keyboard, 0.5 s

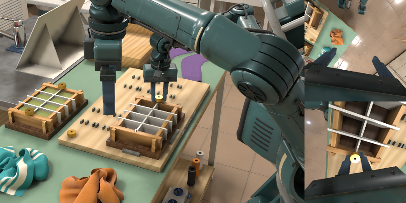R 45 765 1285, 0 100 0, -99 0 -12, 29. L -70 421 724, 0 100 0, 5 0 -100, 110. Base. Camera 867, 1 52 85, 100 -3 0

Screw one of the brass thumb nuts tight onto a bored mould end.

R> k1 e59 x29
